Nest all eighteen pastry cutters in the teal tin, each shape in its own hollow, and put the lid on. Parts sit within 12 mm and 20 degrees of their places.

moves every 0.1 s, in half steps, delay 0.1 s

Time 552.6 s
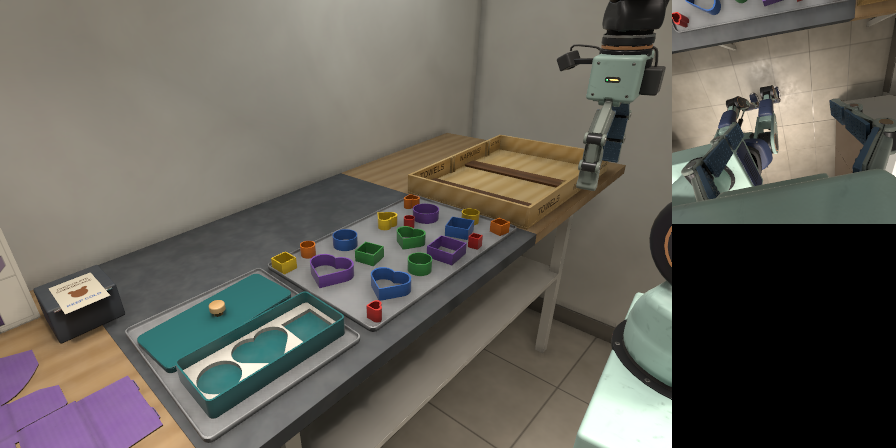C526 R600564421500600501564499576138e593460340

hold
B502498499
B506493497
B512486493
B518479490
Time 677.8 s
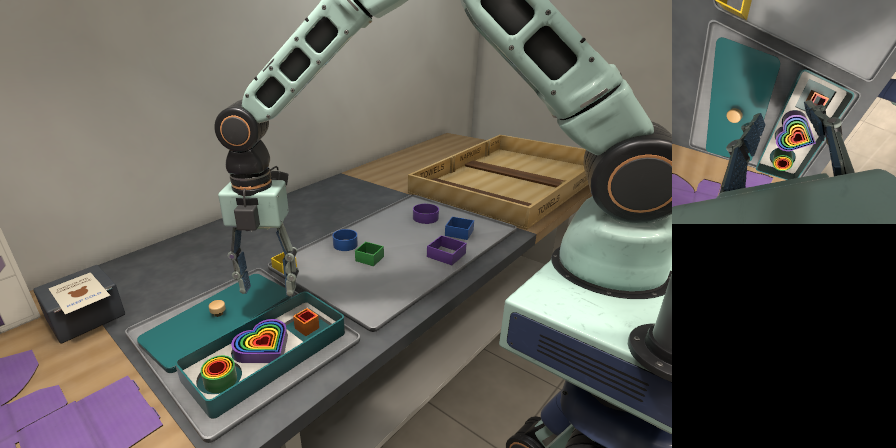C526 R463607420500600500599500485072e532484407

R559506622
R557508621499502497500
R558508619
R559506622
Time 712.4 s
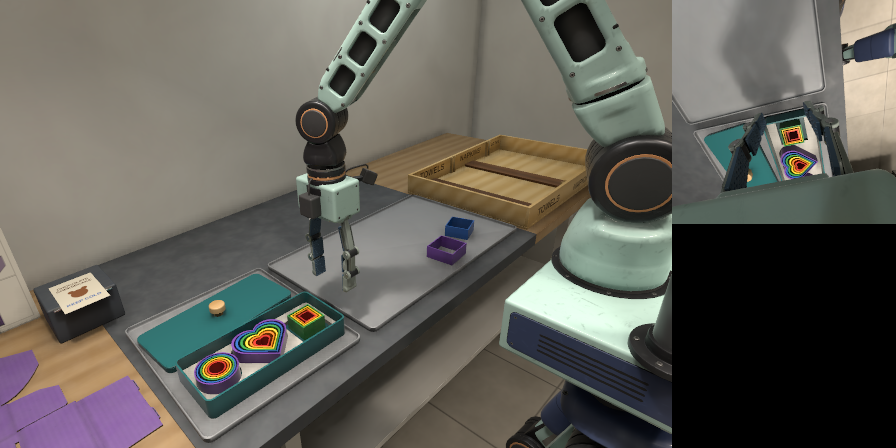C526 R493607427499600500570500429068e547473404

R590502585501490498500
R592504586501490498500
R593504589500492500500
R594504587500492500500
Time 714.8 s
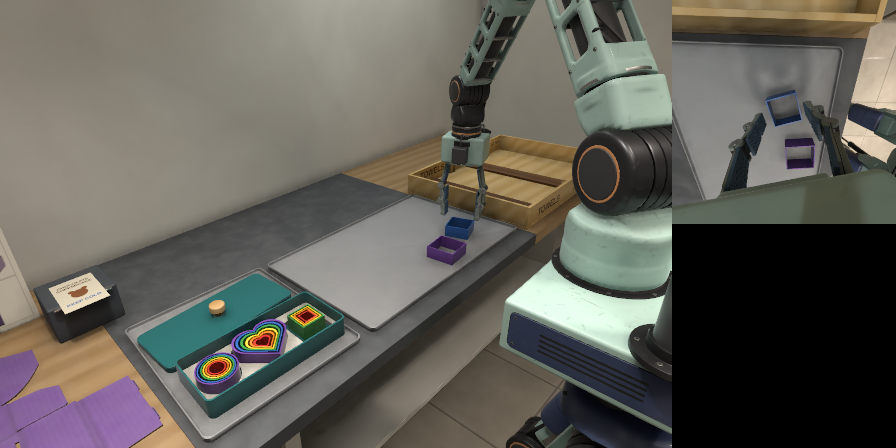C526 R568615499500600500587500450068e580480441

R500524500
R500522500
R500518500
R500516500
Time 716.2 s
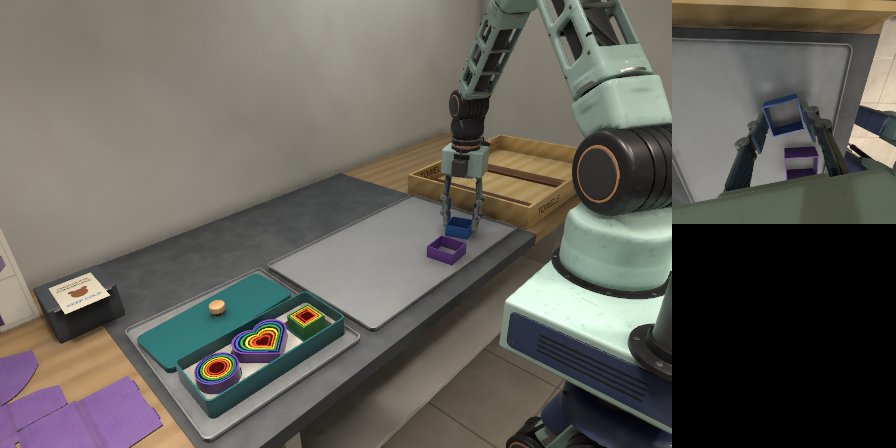C526 R568620499500600500587500450055e579482444

R487424489500502500500
R457436460500504500500
R424466428500506500500
R406486413498508499500
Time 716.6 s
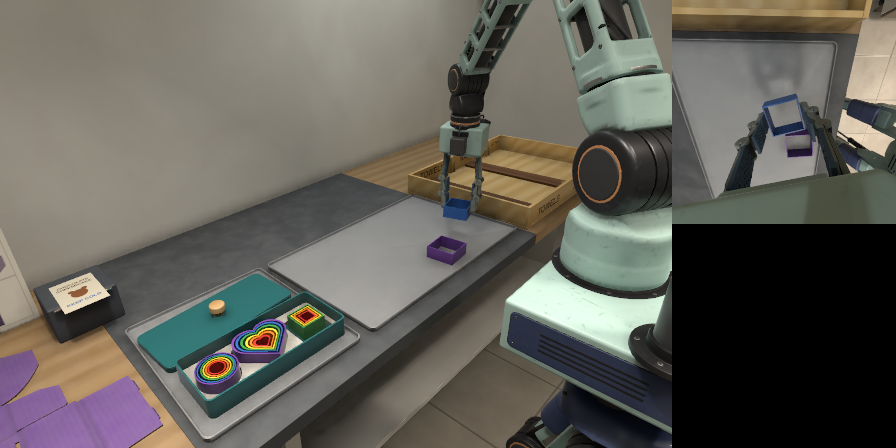C526 R564606495500600500586500449055e579475434

R405494410498508499500e471480455
R406498410500510500500
R406500410499510502500
R405500410497508501500
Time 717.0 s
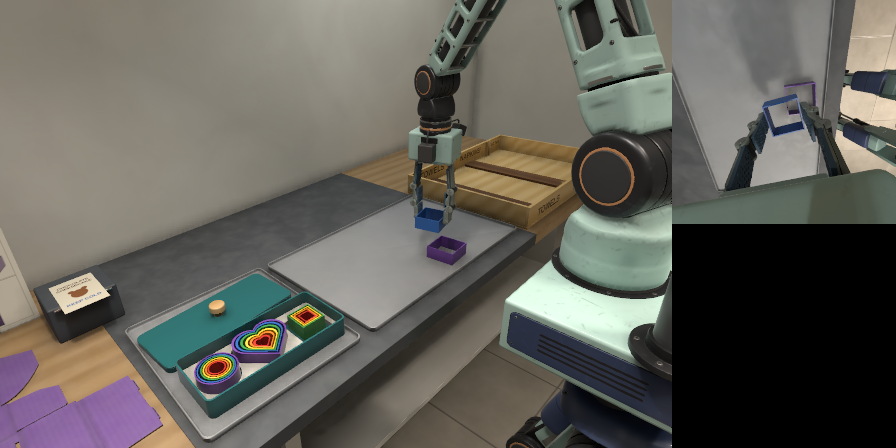C526 R541604473501600501582500442055e570469420

R405500412497508501500
R405500410499510502500
R404500409500510500500
R405500410500508500500
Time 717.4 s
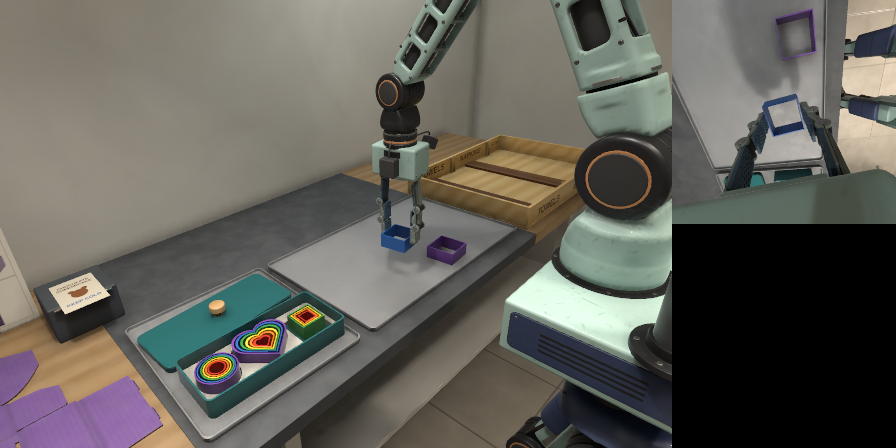C526 R523604455500600500578500438055e564468414

R406500413499508502500
R406500413499510502500
R404502409499510502500
R405506412499508502500e452518479
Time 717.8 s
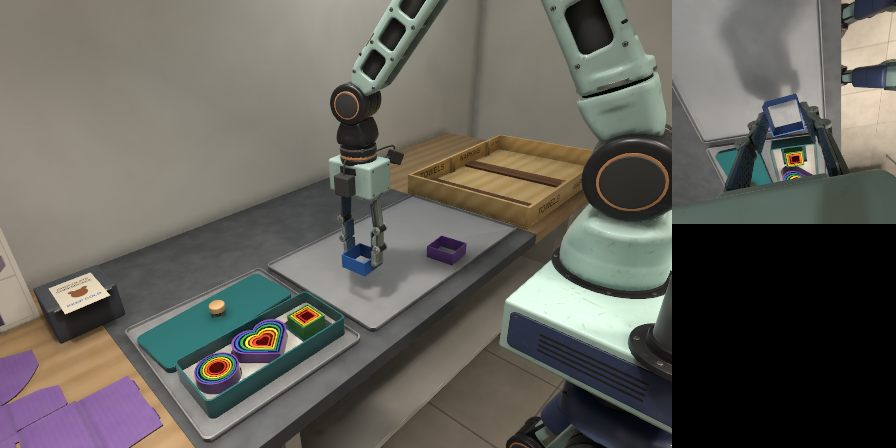C526 R502604436500600501574500432055e555470407

R411510417499508502500e451522481
R422516427499508502500e449524482
R439522442500508500500
R463526467
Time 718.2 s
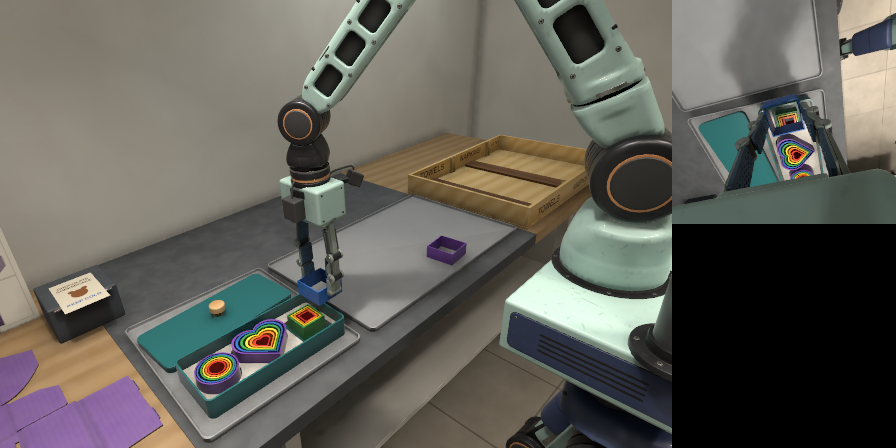C526 R481607415501600500569500427055e541476401

R483524485499502502500
R495514496
R500504500499502502500
hold
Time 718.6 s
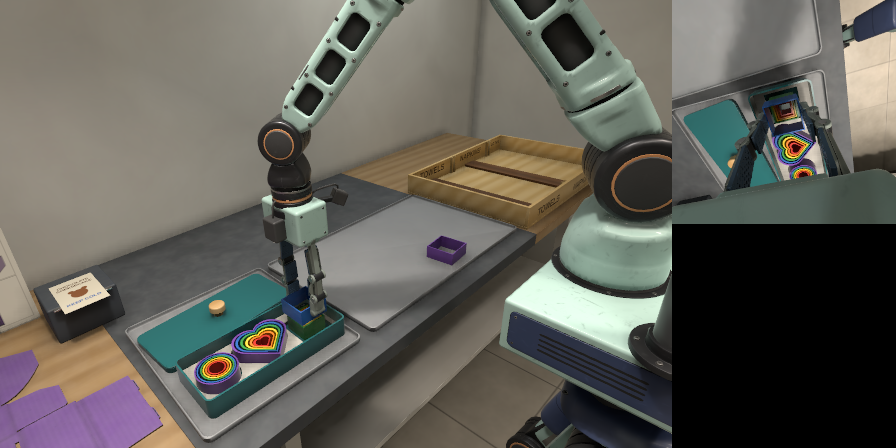C526 R478611412500600500567500426055e538478401

hold
R500504500500502500500
R500508500500506500500
R500510500
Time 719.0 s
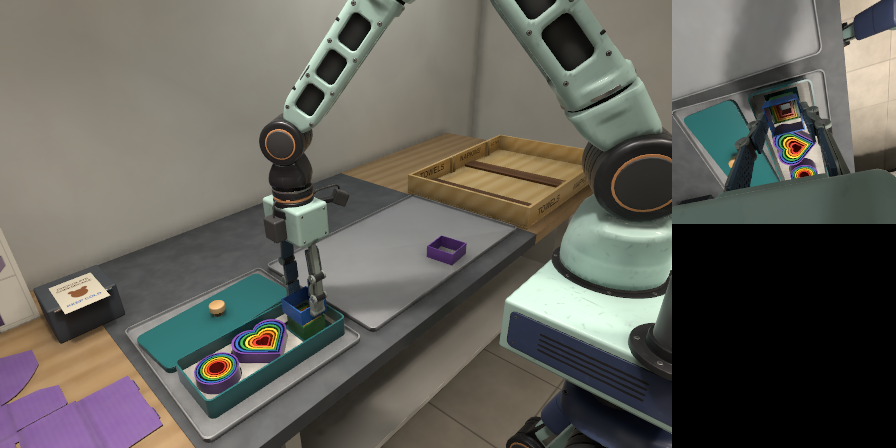C526 R478612412500600500566500425055e537478401

R502510501
R502516501
R500522500
R498526499500498500500
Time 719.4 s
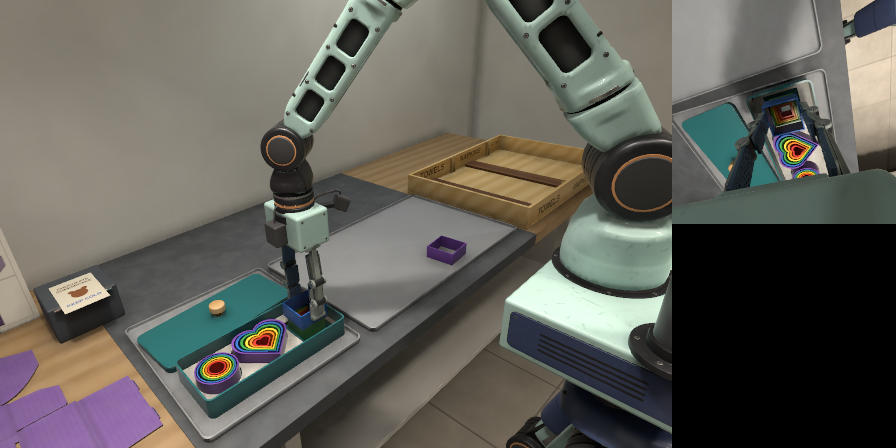C526 R478615412500600500565500424055e535480401

R500526500
R500522500500498500500
R500516500
hold
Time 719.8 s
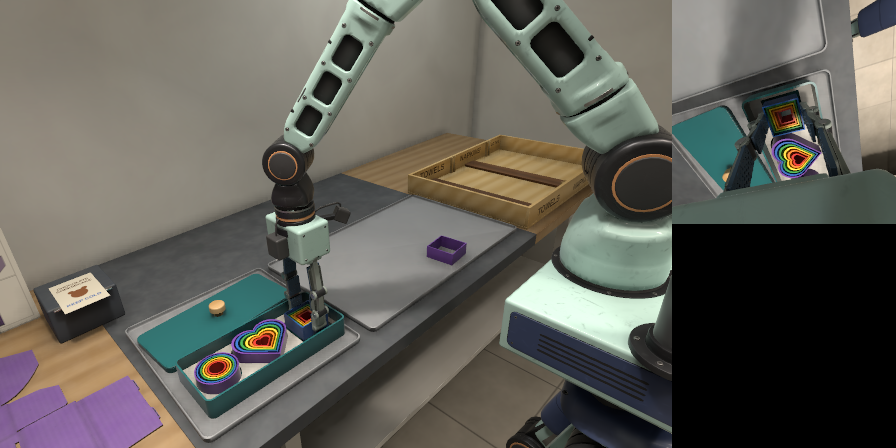C526 R478620412500600500566500425055e533482402

R500502500
hold
hold
R500502500500500500512
hold
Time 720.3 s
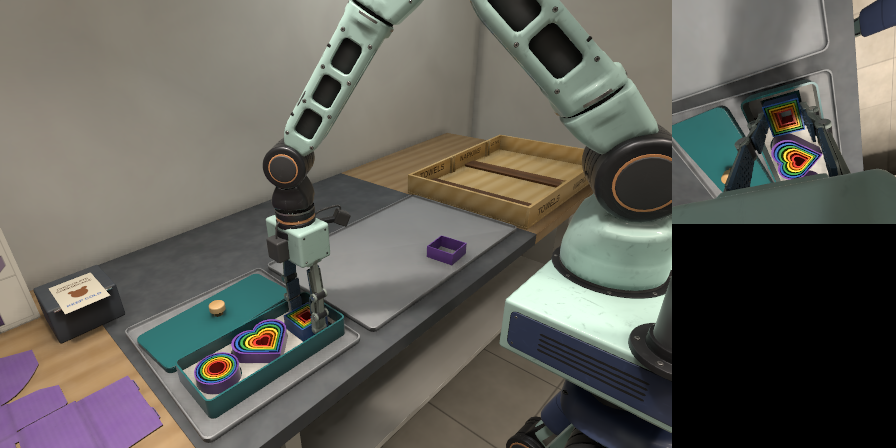C526 R478620412500600500566500425055e533482402

hold
hold
R500490500
R500474500
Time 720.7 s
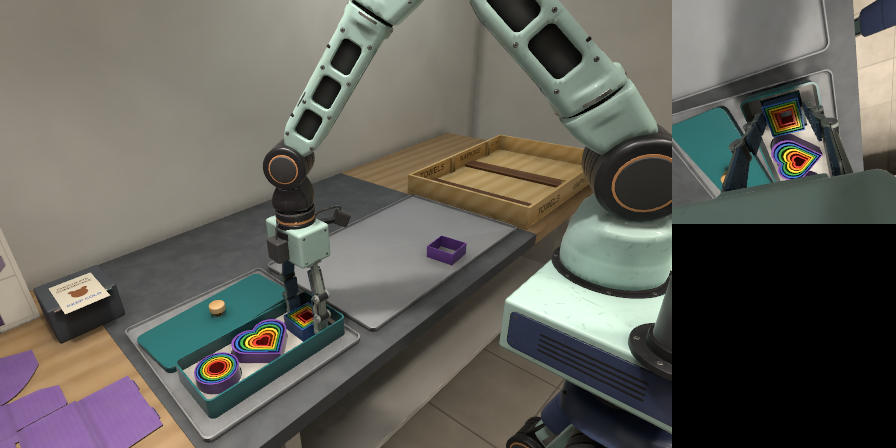C526 R478620412500600500566500425067e533482402

R505456503
R514438509500498500500
R535440528500498500509
R569462555500498500500
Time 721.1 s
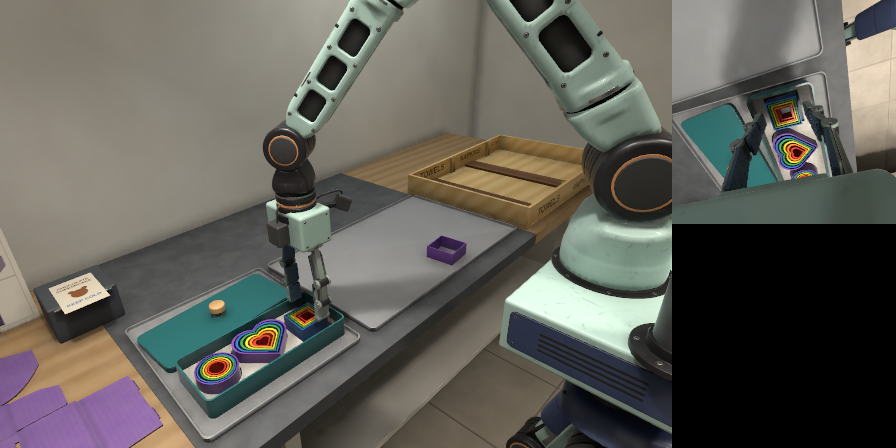C526 R480610414499600500567500425067e542475401

R593484574501496498500
R602496578
R602502578498496499500
R600506579498494499500
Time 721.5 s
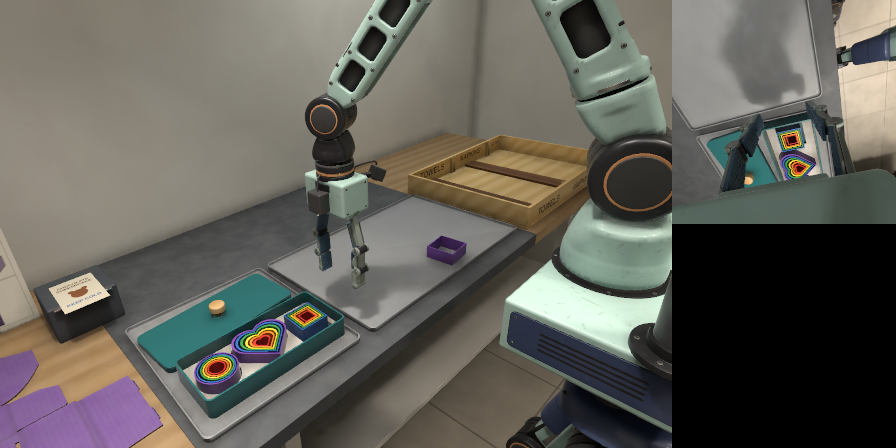C526 R497606428500600500568501427076e551471405

R600510579e546492533
R601510577501496498500
R602510578501496498500
R599508576501496498500
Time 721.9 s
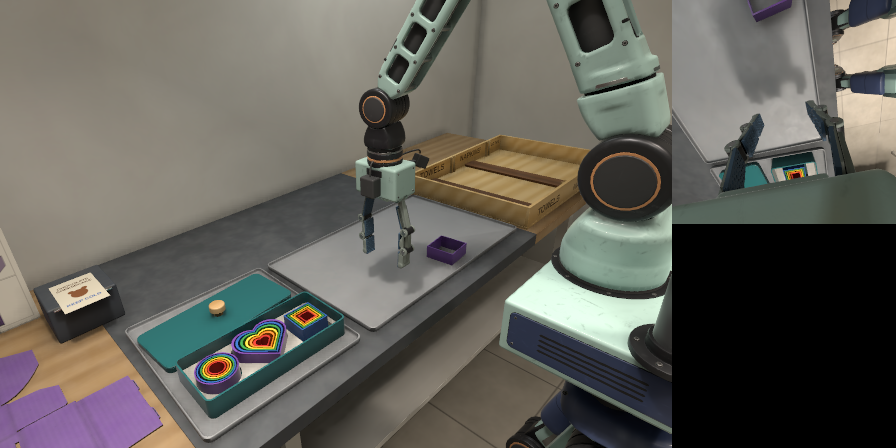C526 R519608445499600500571500429076e562469412

R599506576501496498500
R598506578500494500500
R590506572
R576508559501496498500
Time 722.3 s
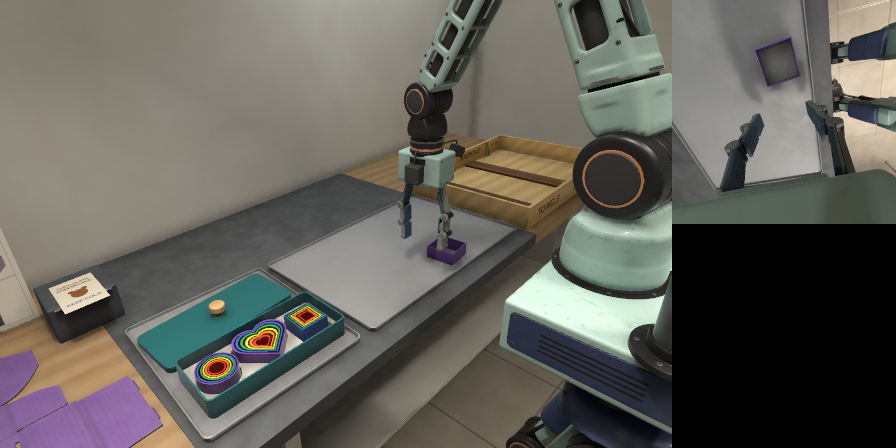C526 R541610462499600499573500432076e570469419

R553512541
R534514527503498499500
R517512515
hold
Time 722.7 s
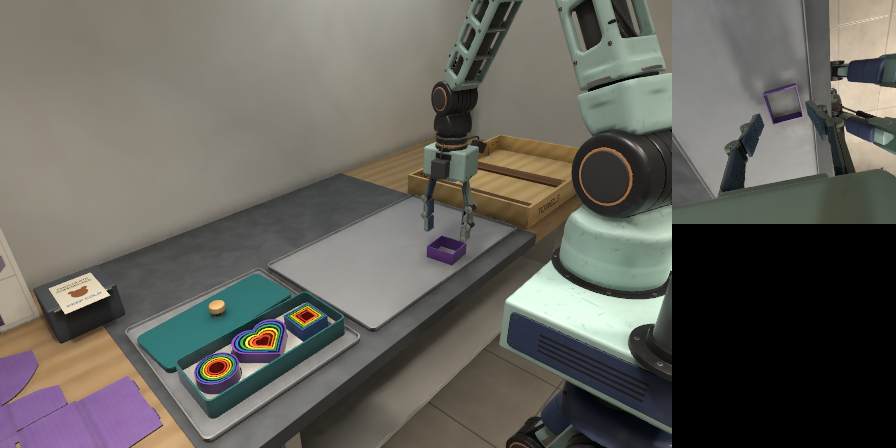C526 R553612472499600500575500434076e574471425

hold
hold
hold
R499508497
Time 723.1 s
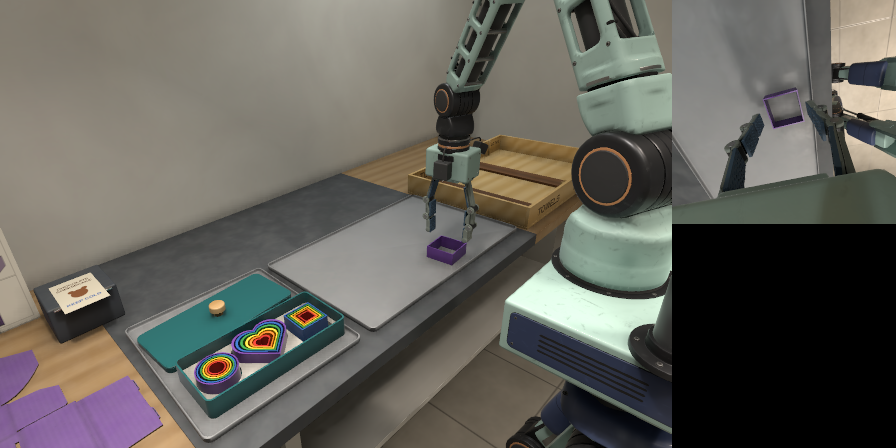C526 R554613473500600500575500434076e574471426

R499518497
R498524499
R500526500
R500522500
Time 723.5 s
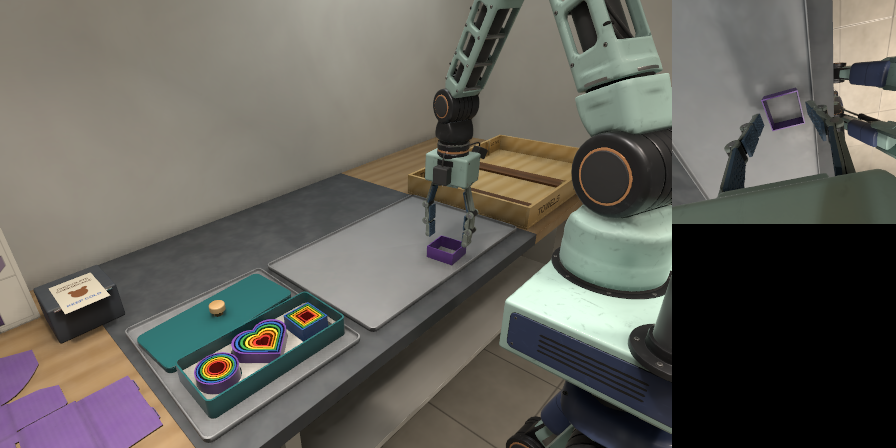C526 R554617472500600500575500434076e572473429

R500520500
R500516500
R500512500500500500480
R500508500
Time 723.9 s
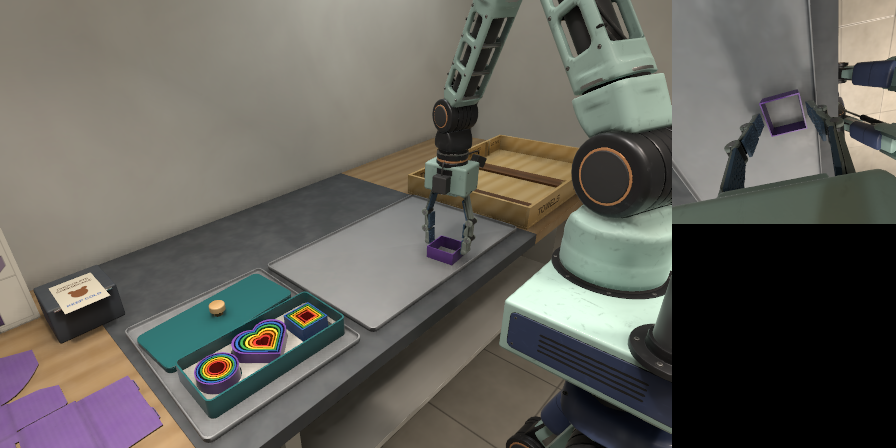C526 R554620473500600500575500434076e571475431

R500504500
hold
hold
R500484500
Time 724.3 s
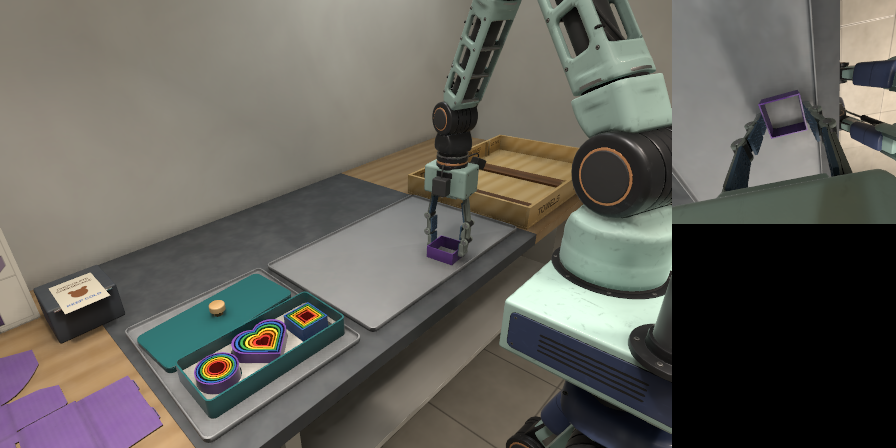C526 R554621472500600500575500434063e571475432

R500464500500500500490
R497438496
R486424489
R451438463498502499500e505472443
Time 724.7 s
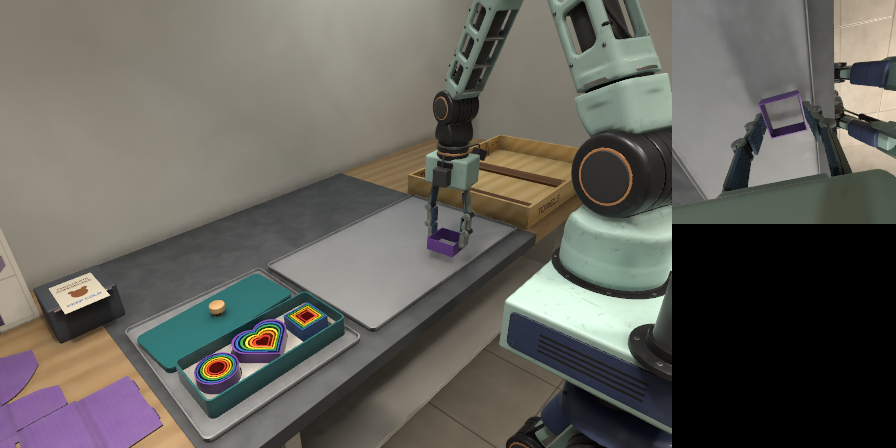C526 R553612472500600501575501434063e574469422

R418466436498504499500e487482454
R398486422e473490460
R394494416500502500500e466496468
R397498419500504500500
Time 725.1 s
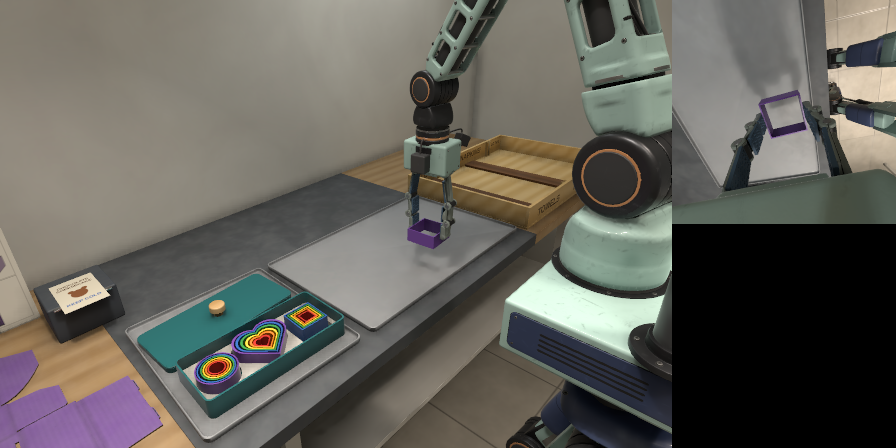C526 R538605460500600500574500432063e571467415

R397500419499504502500
R397502419499504502500
R397500419499504502500
R392500419499504502500
